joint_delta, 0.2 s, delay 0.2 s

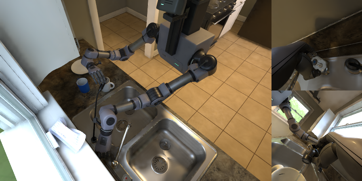R joints 28 31 93 118 -87 -59, 512 -194 151, 4 77 -63, 3 63 77, 26, tips 14 27 124, 22 68 126, 5 68 125, -12 61 121, -31 62 110. L joints 56 -16 42 -36 -74 49, 735 166 50, 0 0 -100, -82 -57 0, 33, tips 7 -22 123, 23 -70 125, 5 -70 125, -12 -65 122, -32 -65 109. Torso joints 450. Base. Camera 763 496 950, -38 -49 -78, -80 60 1

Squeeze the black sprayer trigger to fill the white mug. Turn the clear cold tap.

R502501500499500501485t508541480i498471489m500488495r500500500l500500500 L507499487495501514485t519457482i498525491m500513495r500500500l500500500 B500500500
